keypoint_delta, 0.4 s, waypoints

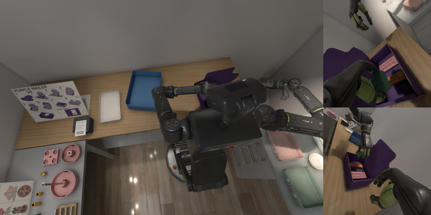R 611 941 555, -23 96 14, -83 -27 48, 30, tips 15 25 125, 23 69 125, 6 69 125, -10 40 66, -21 39 59. L 331 1001 558, -10 97 22, -92 0 -38, 53, tips 15 -12 124, 23 -80 125, 6 -80 125, -10 -43 56, -22 -42 51. Base. Camera 1130, -3 91 41, 100 3 0

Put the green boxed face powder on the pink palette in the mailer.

R500500500497499502504501498t500500500i500500500m500500500r500500500l499500499 L597503500521500518500499489t501482498i499509499m501509499r500500500l501501500
